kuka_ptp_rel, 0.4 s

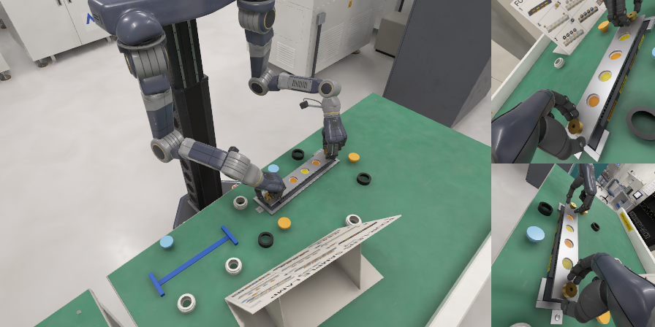R joints 16 10 -27 92 36 -81 -58, 423 -57 49, 0 0 -100, 34 94 0, 34, tips 15 22 125, 24 71 125, 6 72 126, -10 40 66, -21 39 60. L joints 101 13 -86 99 40 -74 -49, 423 259 47, 0 0 -100, -84 55 -1, 35, tips 15 -22 124, 24 -71 125, 6 -72 125, -10 -40 66, -21 -39 60. Torso joints 659. Base. Camera 891 -544 906, -53 45 -72, 66 75 -3

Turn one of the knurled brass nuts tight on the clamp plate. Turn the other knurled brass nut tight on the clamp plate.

R: PTP_REL {A1 -0.14, A2 4.85, A3 -0.80, A4 -5.37, A5 5.89, A6 -5.43, A7 -10.51}
L: PTP_REL {A1 0.12, A2 -21.44, A3 14.63, A4 3.95, A5 -18.76, A6 -2.56, A7 -5.06}
